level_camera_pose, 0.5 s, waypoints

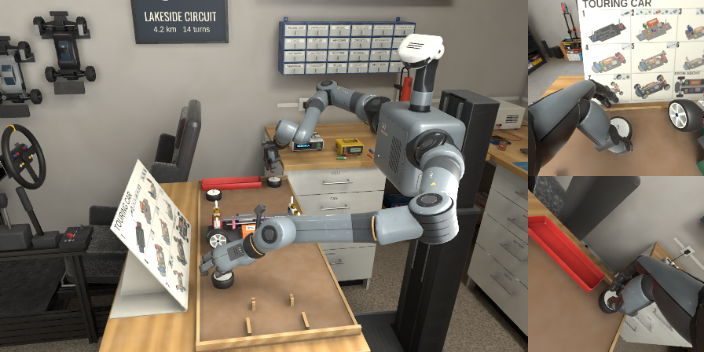R 32 635 1485, -1 100 -1, -34 0 94, 10, tips 17 34 124, 25 61 125, 6 60 125, -13 40 66. L -111 664 879, -22 82 52, 92 0 39, 77, tips 17 0 123, 28 -94 125, 6 -94 125, -13 -40 66. Base. Camera 737, 0 41 91, 100 -1 0
R508659621499600499466500594010t500500500i500500500m500500500r500500500 L472666470478582552592500539077t500500500i500500500m500500500r500500500 B500500500

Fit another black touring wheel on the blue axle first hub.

R512666629500600500485500599011t500499500i500500499m500500499r500500499 L472666470478582552592500539078r500500499
